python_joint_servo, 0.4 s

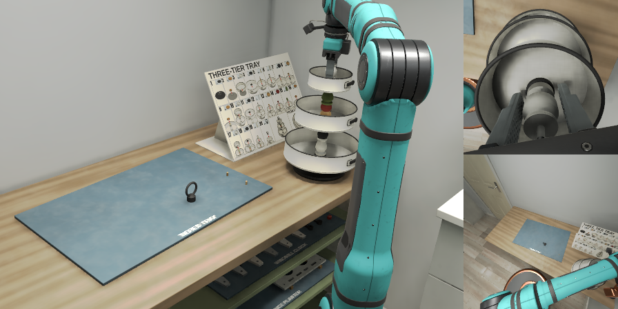R joints 0 -3 93 0 89 110, 630 -1 1054, 1 -1 -100, 94 -34 1, 42. Camera -835 310 1497, 90 -2 -43, 0 -100 4
arm.servo_j([-0.001, -0.047, 1.621, -0.007, 1.560, 1.916])
arm.gripper.move(0.042)

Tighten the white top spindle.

arm.servo_j([0.000, -0.048, 1.620, -0.004, 1.560, 0.867])
